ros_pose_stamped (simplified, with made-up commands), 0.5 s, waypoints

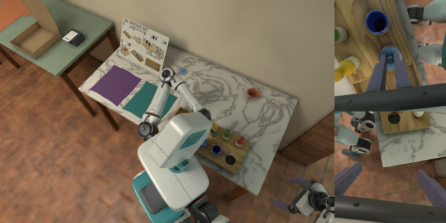R 399 -350 220, -4 42 -91, 100 9 0, 128. L 299 74 101, 2 -11 -99, -98 -20 0, 17. Base. Camera -59 -218 1246, 22 43 -87, 83 -55 -6
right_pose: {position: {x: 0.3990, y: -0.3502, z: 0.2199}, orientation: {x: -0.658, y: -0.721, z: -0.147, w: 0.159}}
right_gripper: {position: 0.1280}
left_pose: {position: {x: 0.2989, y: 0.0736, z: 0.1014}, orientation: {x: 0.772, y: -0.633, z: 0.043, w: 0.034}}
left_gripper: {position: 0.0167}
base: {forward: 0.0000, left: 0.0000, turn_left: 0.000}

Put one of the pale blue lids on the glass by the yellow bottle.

right_pose: {position: {x: 0.3990, y: -0.3501, z: 0.2197}, orientation: {x: -0.658, y: -0.721, z: -0.147, w: 0.159}}
left_pose: {position: {x: 0.2988, y: 0.0732, z: 0.0952}, orientation: {x: 0.772, y: -0.633, z: 0.044, w: 0.034}}
left_gripper: {position: 0.0327}
